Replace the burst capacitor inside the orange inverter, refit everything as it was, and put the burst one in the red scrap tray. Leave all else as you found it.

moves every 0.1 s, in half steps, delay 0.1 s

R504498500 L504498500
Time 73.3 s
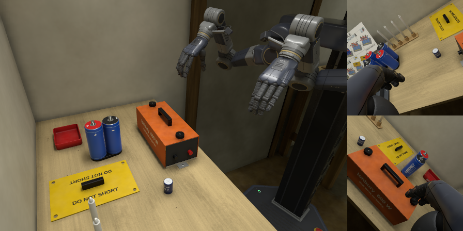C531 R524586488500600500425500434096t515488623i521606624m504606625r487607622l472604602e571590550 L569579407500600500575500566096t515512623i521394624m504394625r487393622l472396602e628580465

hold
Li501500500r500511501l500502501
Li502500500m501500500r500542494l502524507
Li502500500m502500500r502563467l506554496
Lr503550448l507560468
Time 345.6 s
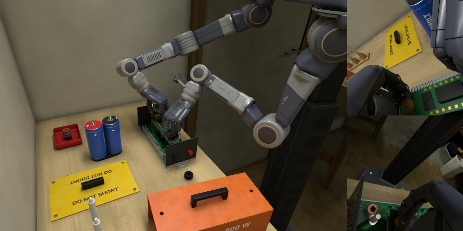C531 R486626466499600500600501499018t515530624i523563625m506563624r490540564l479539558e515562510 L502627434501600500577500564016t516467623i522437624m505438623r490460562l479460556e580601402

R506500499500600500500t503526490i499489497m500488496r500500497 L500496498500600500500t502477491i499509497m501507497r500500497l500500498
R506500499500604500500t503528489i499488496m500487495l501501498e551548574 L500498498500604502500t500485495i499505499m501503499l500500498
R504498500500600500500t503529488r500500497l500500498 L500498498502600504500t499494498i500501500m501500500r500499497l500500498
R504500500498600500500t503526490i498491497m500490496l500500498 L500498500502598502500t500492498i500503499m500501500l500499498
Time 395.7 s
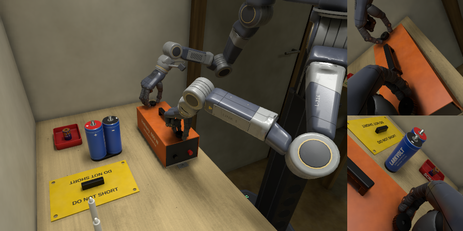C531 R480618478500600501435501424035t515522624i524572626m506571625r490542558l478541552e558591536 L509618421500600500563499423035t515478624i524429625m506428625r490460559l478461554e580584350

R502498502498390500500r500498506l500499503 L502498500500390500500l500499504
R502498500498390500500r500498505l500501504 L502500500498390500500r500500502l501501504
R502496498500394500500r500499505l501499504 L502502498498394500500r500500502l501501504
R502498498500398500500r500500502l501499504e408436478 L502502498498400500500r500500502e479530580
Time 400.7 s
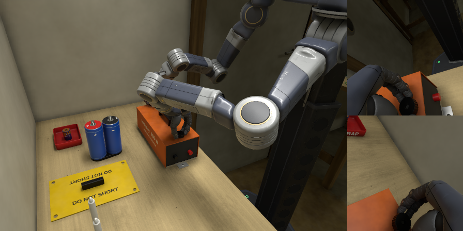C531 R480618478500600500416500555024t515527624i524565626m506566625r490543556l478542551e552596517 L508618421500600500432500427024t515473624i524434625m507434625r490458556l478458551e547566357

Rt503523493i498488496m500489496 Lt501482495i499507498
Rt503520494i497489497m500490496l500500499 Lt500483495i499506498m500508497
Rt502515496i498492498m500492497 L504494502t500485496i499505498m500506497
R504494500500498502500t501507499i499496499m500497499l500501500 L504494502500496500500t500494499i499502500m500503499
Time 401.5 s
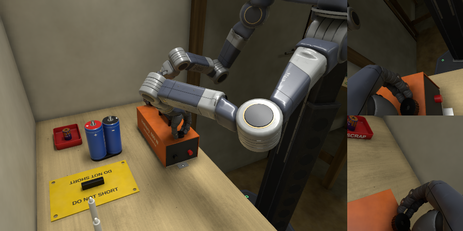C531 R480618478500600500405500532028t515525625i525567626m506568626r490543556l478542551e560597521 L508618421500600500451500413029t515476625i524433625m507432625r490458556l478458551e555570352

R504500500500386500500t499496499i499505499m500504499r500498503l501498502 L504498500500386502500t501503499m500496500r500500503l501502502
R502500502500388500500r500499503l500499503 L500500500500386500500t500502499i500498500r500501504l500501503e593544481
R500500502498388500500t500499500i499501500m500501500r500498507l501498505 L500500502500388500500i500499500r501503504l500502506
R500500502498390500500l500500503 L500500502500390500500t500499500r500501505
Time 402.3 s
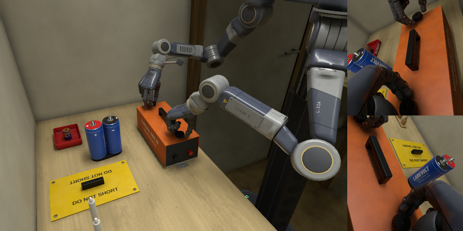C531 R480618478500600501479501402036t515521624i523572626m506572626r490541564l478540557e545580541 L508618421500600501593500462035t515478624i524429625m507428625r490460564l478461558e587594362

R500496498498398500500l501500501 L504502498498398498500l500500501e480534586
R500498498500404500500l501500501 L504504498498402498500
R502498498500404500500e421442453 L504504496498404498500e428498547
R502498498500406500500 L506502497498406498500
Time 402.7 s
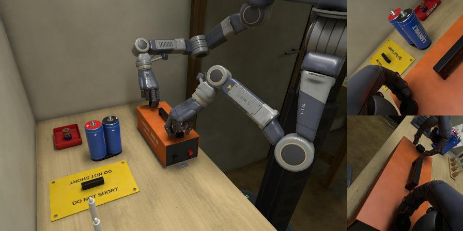C531 R480618478500600500553500415036t515521624i523572626m506572626r490541566l479539559e527568533 L508618421500600501593500537035t516478624i524429625m507428625r490460566l478461559e579598377

R502496500500434500500 L504500500498432498500
R504498500500472500500 L504500502498472498500
hold
R504498500 L504498500500500500500
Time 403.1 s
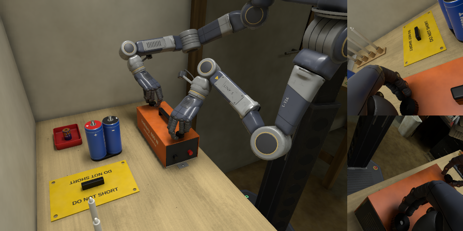C531 R480618478500600500582500442036t515521624i523572626m506572626r490541566l479539559e521564528 L508618421500600500571500570035t516478624i524429625m507428625r490460566l478461559e571597382

hold
hold
hold
hold
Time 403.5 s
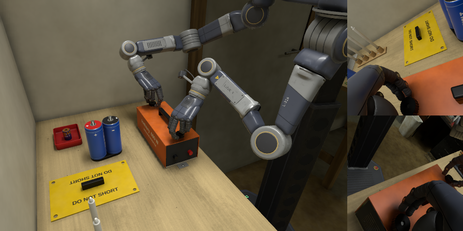C531 R480618478500600500582500442036t515521624i523572626m506572626r490541566l479539559e521564528 L508618421500600500571500570035t516478624i524429625m507428625r490460566l478461559e571597382

R502500498 L502502498
L502504498
hold
hold
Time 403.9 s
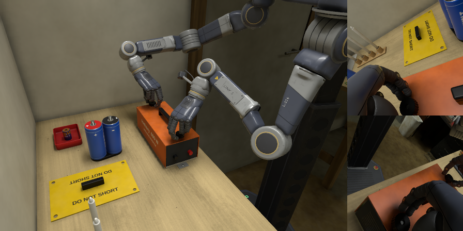C531 R480618478500600500582500442036t515521624i523572626m506572626r490541566l479539559e521564527 L508618421500600500571500570035t516478624i524429625m507428625r490460566l478461559e571597382

hold
Rt500505500i500494500m500494500 Lt499496500i500504500m500505500
hold
Rt500505500i500494500m500494500 Lt500496500i500504500m500505500
Rt501509498i500495499m500496498 Lt500496500i500504500m500501500
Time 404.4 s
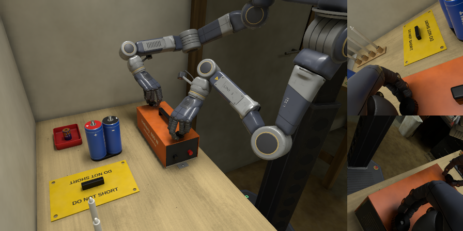C531 R480618478500600500582500442026t515525625i524567626m506566626r490541566l479539559e521564527 L508618421500600500571500570028t515475624i524433625m507432626r490460566l478461559e571597382

Rt503528490i498486495m499488494r500500498l500500499 Lt501490498i499504499m499506498r500500499
Rt505542480i497478491m499481490r500500497l500500497 Lt503468488i498515495m499516493r500500497l501500498
Rt505538483i497480492m499483492l501500497 Lt506452474i497524490m499525487
Rt505536484i497480493m500483493r500500497 Lt506454475m499523488r500500497l501500497
R504498498500522502500t505533487i497482494m500484494r500500497l501501498 L502498498500522500500t506456477i496522492m496524489r500500497
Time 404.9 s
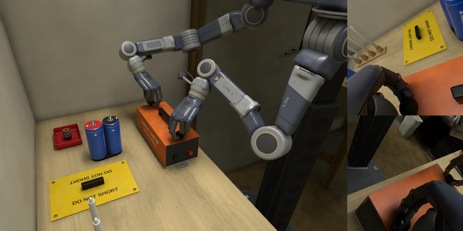C531 R479618478500600500582500442023t514528624i524566625m506565624r490541562l479540556e521564527 L508619421500600500571500570023t513472624i526436624m512433625r490460563l479461557e572597382

R504498500500560502500t504527490i498485496m500487496l500500498e538528541 L502498498500562500500t507460481i495518494m494522491r500500497l501500498e549508469
R504500500500588500500t503522493i498488497m499490497r500500497l500500498 L502498496500588500500t507468486i496515495m500516493r500500497l500500498
R504500500500598500500t503516495i498490497m500492497l500500498 L502498496500596500500t504475491i498512496m504510496r500500497l500500498e575506461
R504500500500598500500t503511497i499493498m500495498r500501497l500501498 L502498500500598502500t501483495i498508498m501507498l500500498e552492449
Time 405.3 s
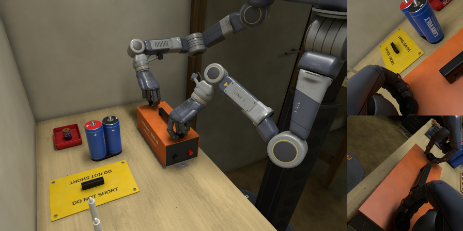C531 R480618478500600501537501407024t514527624i524566626m506566625r490540559l479540553e533572537 L508618421501600500598499520023t516472624i525434625m505436625r490460560l479461554e585599375

R502500500498600500500t503508498i499495499m500497499l500501498 L502498500500600502500t500488497i498506499m501504499r500499497l500499498
R502500500500604500500r500501498e586554518 L502498500502604500500t500492498i498504499m501503499l500499498
R504500500500606500500t503515497i499493498m500494498r500501499l500501499 L502500500502606500500t499494498i499504499m501502499
R504500500500606502500t504522493i498488496m500490496 L504500500502606500500t500492498i499505499m501503499r499498499l500499499
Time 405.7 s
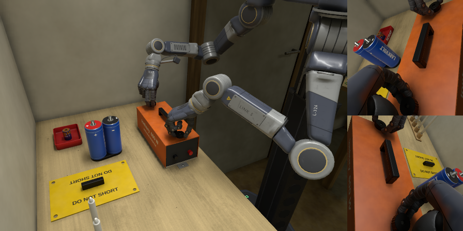C531 R479618478500600500470501404025t514526624i524566626m506566625r490541557l478541551e547581541 L508618421501600499589499453025t516473624i524433625m506434625r490459557l479460552e587594362

R504500500500608502500t504527491i498486495m500488495r500501500 L504500500500606500500t500486496i499508498m500506498r499498500
R502500500500610500500t505525492r499501499 L504500500500608500500t501477493i498513496m500511496
R502500498500612500500t505526492 L504500500502612498500t503469488i497517494m500516493
R502500498502614500500e504530435 L504500500502614498500
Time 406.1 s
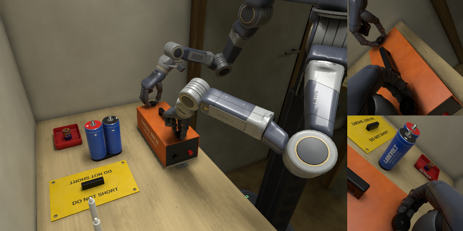C531 R479618478501600499406500466024t514527624i524566625m506565625r490543556l478542551e563595530 L508619420500600499517499401023t515472624i525434625m506434625r490457557l478459551e569576347

R504500500502616500500t504524492i498487496m500490496 L504498502500618498500t503472489m500515494r500499499
R504500500502618502500t504522493i498488497m500491497e443496451 L504498502500618498500t503473490i497515495m500514494
R502498498502604502500t504520494i498489497 L504498502500604498500t502475491i497514496m500513495
R502498498502558502500t504519494m499492497 L506498501500560500500t502479493i498512497m500511496
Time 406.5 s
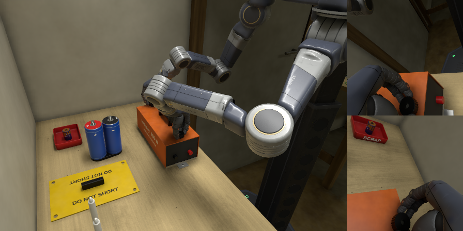C531 R479618478500600499412501548024t514527624i524566625m507565625r489543556l478542551e554596519 L508619421500600500438500422023t515472624i524434625m506434625r490457556l478459551e548566356

R504498498502518502500t504518495i499490497m499493498 L506498499t502482494i498510497m500509497
Ri499491497 Lt501484495i498509497m500508497
Ri499490497 L506498499500500500500t501487497i498507498m500507498
Rt502512497i499493498m500495498 L504498500500498500500t501491498i499505499m500504499
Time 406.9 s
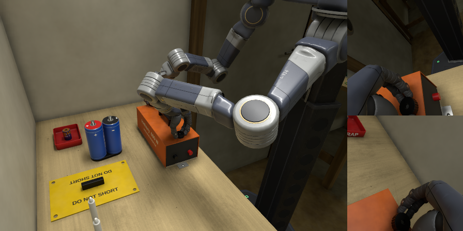C531 R480618478499600500416499555024t515527624i524566625m506566625r489543556l478542551e552596517 L508619421500600500431500427024t514473624i524434625m506434625r490457556l478459551e547565357

R502498500500496500500t500503500i500498500m500499500 L504498500500494500500t500497500i500501500m500501500
R502498500500478500500t500499500i500501500m500501500 L504498500500478500500t501500500i500499500m500499500
R502500500500436498500t500498500i500502500m500502500e539508529 L504500498500438500500t500501500i500498500m500497500e549524465
R504500500500402498500t500497500i500504500m500504500 L504500498498402500500t501502500i500496500m500496500
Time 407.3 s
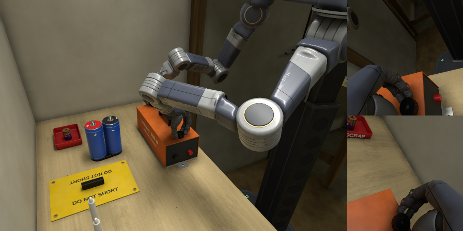C531 R479619478501600500406501534028t515525624i524567625m506567626r489543556l478542551e557596520 L508619421500600500450500414028t514475624i524432625m506432626r490457556l478459551e552568353

R504498500500388500500t500496500i500505500m500504500e549500548 L504500500500386500500t501504500i500495500m500496500r500501501l500500501
R502498500500386502500 L502498500500384502500i500497500m500497499r500502503
R500500502500388502500r500499502l500499501e488466571 L500498502500388500500m500499500r500503504l501502505
R500502504500390500500t500500499r501497503l500500503 L500498502500390500500r500501506l500501503
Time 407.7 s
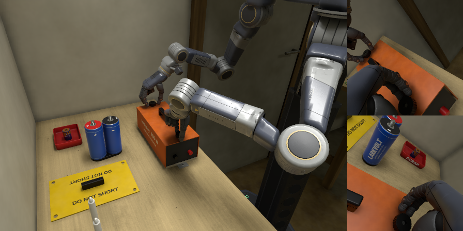C531 R480618477500600501413500452036t515521624i524572625m506571626r490542556l478541551e562594533 L509619420500600499533499405036t515478624i524428625m506428625r490459559l478459553e573578347

R500500504498392498500t500501500i499500500r500498506l500499503 L500500502500392500500r500501505l501502504
R500498502498394498500r500499504l501498506 L502498502500394500500i499500500r500500504l501501503
R502498502500392500500m501501500 L502498500500394500500l501501503
R502498500500390500500r500500502l500500503 L502500498498392500500r500500502
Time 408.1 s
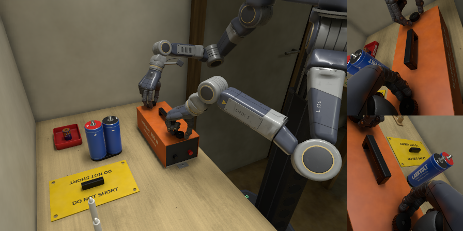C531 R480619478500600501475501403035t515522624i523572625m506572626r490540562l478539557e548581542 L508618421500600501591500459036t515479624i524428625m506428626r490460565l479461558e586591358

R502498498498396500500r500500502l500500502 L502502498498396500500l500500501
R500496498498404500500r500500502 L502502498498402500500l500500501
R500496500500406500500r500500502 L504504498498406498500e447510557
R502498500500406500500r500500502l501500501 L506504497498406496500
